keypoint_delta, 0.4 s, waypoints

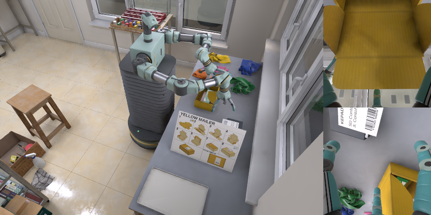R 406 1117 1006, 13 99 -6, -80 14 58, 142, tips 0 -82 146, 72 42 147, -71 41 146. L 395 1047 1206, 57 78 -26, 1 31 95, 142, tips 0 102 133, 88 -51 134, -88 -51 134. Base. Camera 2036, -2 75 67, 100 3 0

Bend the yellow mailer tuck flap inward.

R511499531499499499499500499t500500501i500500500m500500500 L522513492502499499500497499t500500500i500500500m500500500 B500500500
